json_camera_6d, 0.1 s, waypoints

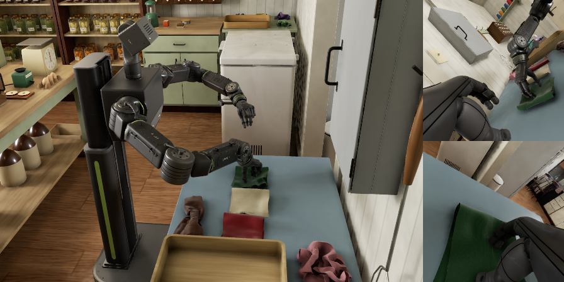R 151 144 1633, 3 89 46, 63 -38 68, 45, tips 12 11 105, 20 69 105, 6 68 105, -8 34 55, -18 33 50. L 154 -72 1799, 21 97 -10, -25 15 96, 40, tips 13 -13 105, 20 -65 105, 5 -66 106, -8 -34 56, -18 -33 50. Base. Camera 1675, -3 -88 -47
{"right": {"position": [0.151, 0.144, 1.633], "rotation": [-0.775, -0.272, 0.570, 0.631, -0.377, 0.678], "gripper": 0.045, "thumb": [0.012, 0.011, 0.105], "index": [0.020, 0.069, 0.105], "middle": [0.006, 0.068, 0.105], "ring": [-0.008, 0.034, 0.055], "little": [-0.018, 0.033, 0.050]}, "left": {"position": [0.154, -0.072, 1.799], "rotation": [-0.945, 0.174, -0.275, -0.251, 0.149, 0.956], "gripper": 0.040, "thumb": [0.013, -0.013, 0.105], "index": [0.020, -0.065, 0.105], "middle": [0.005, -0.066, 0.106], "ring": [-0.008, -0.034, 0.056], "little": [-0.018, -0.033, 0.050]}, "base": [0.000, 0.000, 0.000]}

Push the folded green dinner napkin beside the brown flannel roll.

{"right": {"position": [0.124, 0.144, 1.636], "rotation": [-0.773, -0.278, 0.571, 0.634, -0.380, 0.673], "gripper": 0.046, "thumb": [0.014, 0.010, 0.105], "index": [0.020, 0.068, 0.105], "middle": [0.005, 0.069, 0.105], "ring": [-0.008, 0.034, 0.055], "little": [-0.018, 0.033, 0.049]}, "left": {"position": [0.154, -0.072, 1.799], "rotation": [-0.945, 0.172, -0.279, -0.256, 0.144, 0.956], "gripper": 0.040, "thumb": [0.013, -0.013, 0.105], "index": [0.020, -0.065, 0.105], "middle": [0.006, -0.066, 0.105], "ring": [-0.008, -0.034, 0.056], "little": [-0.017, -0.033, 0.050]}, "base": [0.000, 0.000, 0.000]}
